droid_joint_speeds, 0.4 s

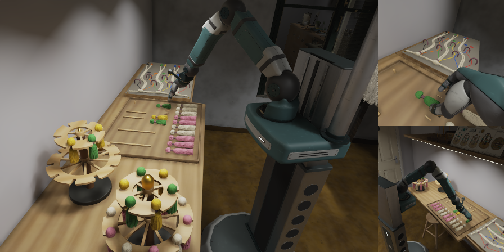R joints 62 46 102 -4 50, 384 -525 68, 48 9 -88, -17 -97 -19, 20, tips 15 22 124, 15 72 125, 6 43 74. Torso joints 708. Base. Camera 568 741 658, -20 -83 -51, -98 20 6

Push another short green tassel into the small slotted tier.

[0.00, 0.02, -0.01, 0.01, 0.00, 0.78, 0.000, 0.000, 0.000, 0.000, 0.000, 0.000, 0.000, 0.000, 0.000, 0.000, 0.000, 0.000, 0.000]
